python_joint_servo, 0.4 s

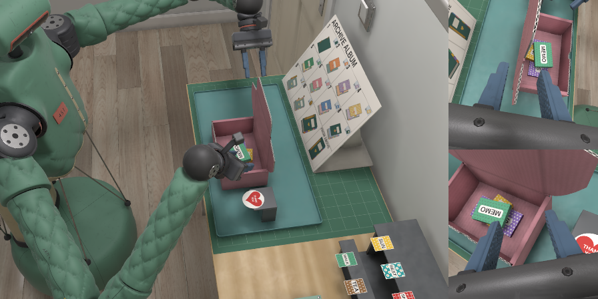R joints 53 50 -25 120 -96 82 4, 727 -234 145, 44 60 -67, 78 -62 -3, 52. L joints 91 41 -65 106 -75 69 -10, 753 24 235, 16 -69 -71, -97 -22 -1, 36. Torso joints 445. Base. Camera 741 -1093 1217, -5 64 -77, 100 7 0
right.servo_j([0.928, 0.876, -0.436, 2.101, -1.682, 1.436, 0.063])
right.gripper.move(0.052)
left.servo_j([1.588, 0.717, -1.135, 1.857, -1.305, 1.211, -0.174])
left.gripper.move(0.036)
torso.move(0.445)
base.move(0.000, 0.000, 0.000)

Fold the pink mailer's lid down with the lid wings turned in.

right.servo_j([0.994, 0.825, -0.407, 1.812, -1.416, 1.531, -0.394])
base.move(0.000, 0.000, -0.001)
